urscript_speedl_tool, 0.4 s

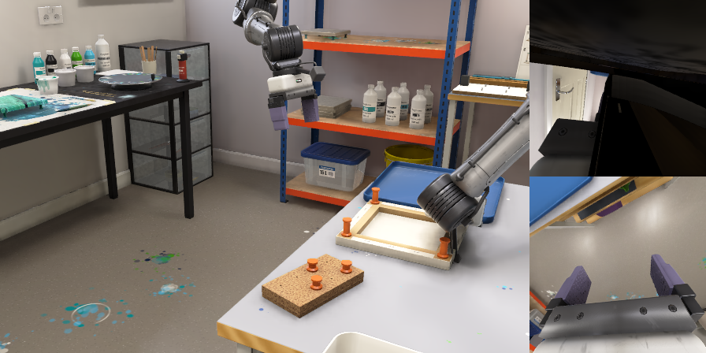R 74 305 1219, 18 97 -18, -69 0 -72, 94. L 381 421 978, 45 42 79, -87 1 49, 15. Base. Camera 462, 0 34 94, 100 0 0

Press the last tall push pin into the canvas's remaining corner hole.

speedl(in_tool([0.000, 0.000, 0.000, 0.00, 0.00, 0.00]), a=5) # right
rq_move(0) # right
speedl(in_tool([-0.005, 0.001, -0.006, 0.00, -0.02, 0.00]), a=5) # left
rq_move(184) # left
set_base([0.000, 0.000, 0.000])
